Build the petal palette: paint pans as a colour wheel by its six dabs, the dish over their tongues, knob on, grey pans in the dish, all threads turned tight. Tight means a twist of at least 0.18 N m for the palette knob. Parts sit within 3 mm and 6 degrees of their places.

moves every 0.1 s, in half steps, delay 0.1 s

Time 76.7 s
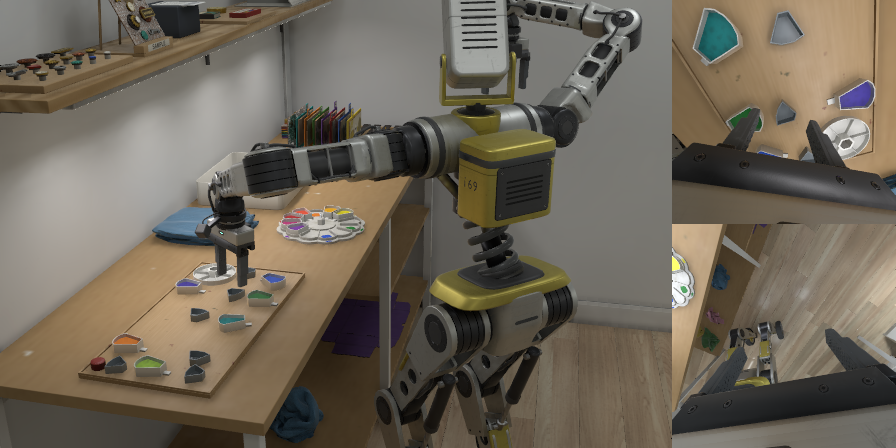C521 R606617775500600500589500546110e665574735 L436693652496600502429496570066e471611593

L450500384500472498500e545488465
L450500384500472498500e538496471
L452500384500474498500e532496478
L452500384498474498500e519500487
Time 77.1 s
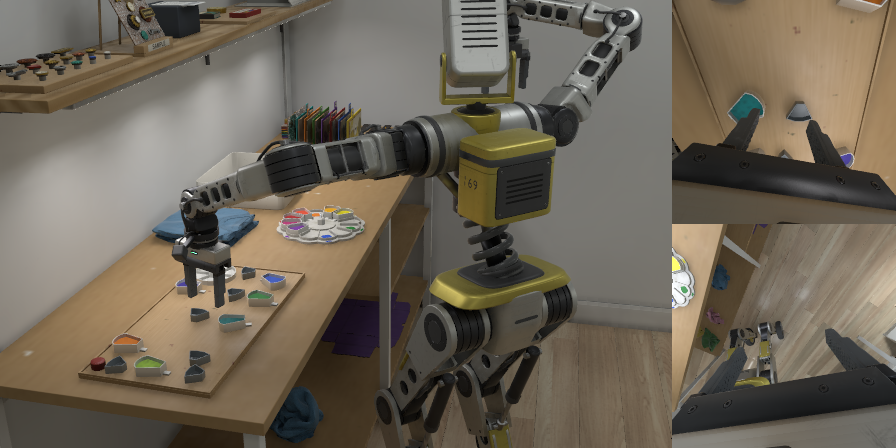C521 R606617775500600500589500546110e665574735 L425693626498600501416497554066e480608586

L452500384498476498500e513504491
L450502384500478498500e502512496
L450504386500478500500e492518501
L455508395498480500500e483522507
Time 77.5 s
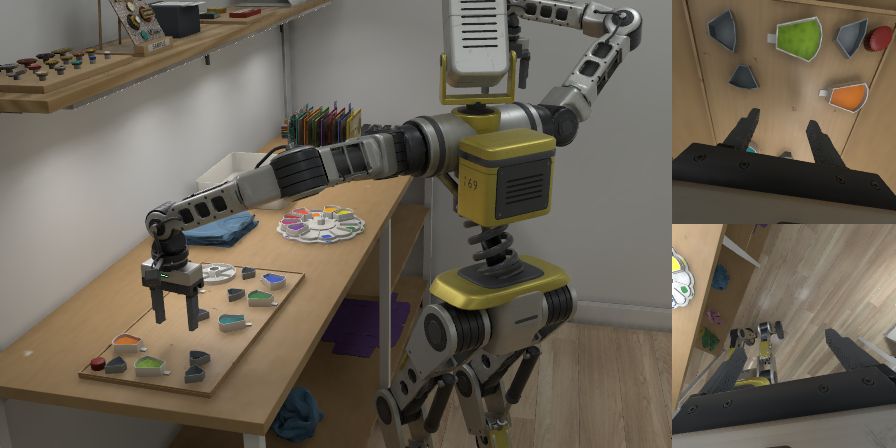C521 R606617775500600500589500546110e665574735 L415693601499600501407499538066e480611585

L462512409498484500500
L471512432498488500500
L481510457498492500500
L490506477
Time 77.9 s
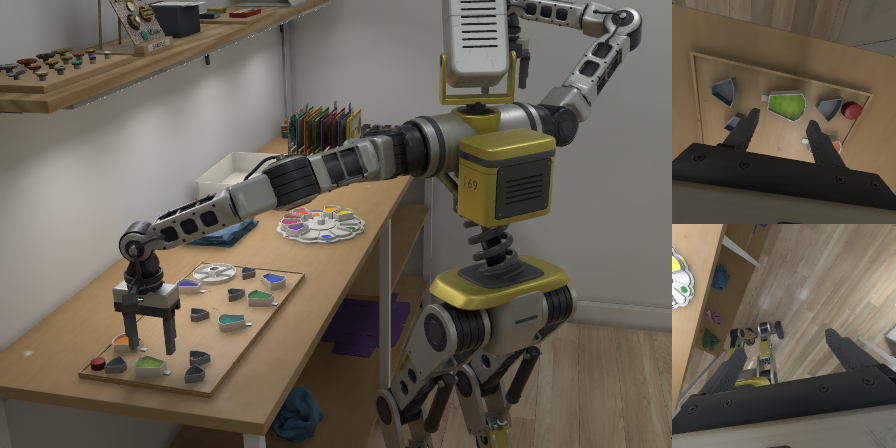C521 R606617775500600500589500546110e665574735 L409696585500600501404500529066e476615588

hold
hold
L500500500
hold
hold
